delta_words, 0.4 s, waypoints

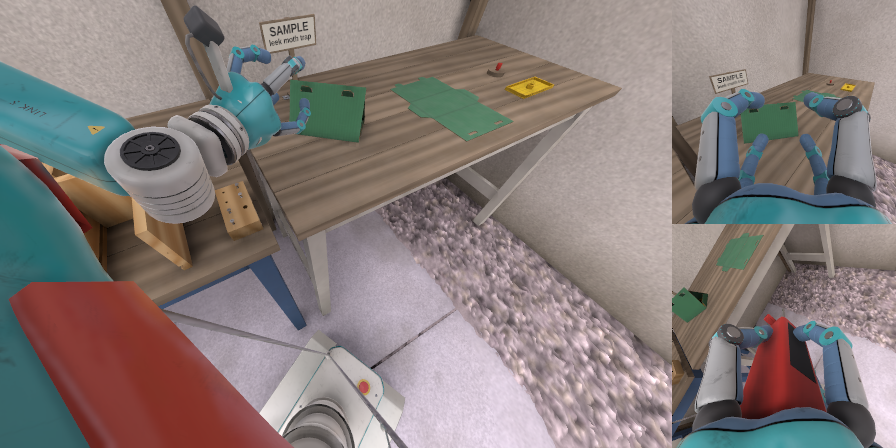R 442 205 -11, 7 56 82, 13 81 -57, 34, tips 0 -24 122, 22 0 122, 0 23 122, -25 0 122. L -75 150 355, 40 0 92, 65 -70 -28, 60, tips 0 37 123, 36 0 123, 0 -37 123, -37 0 123. Base. Head 35 55. Camera 1227, 0 82 57, 100 0 0

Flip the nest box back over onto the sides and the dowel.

R up 1 near 1 tipaway 0 close 14t500539468i453500451m500452451r550500450 L right 1 cw 1 close 1t500500500i500500500m500500500r500500500 B447488642 E498499
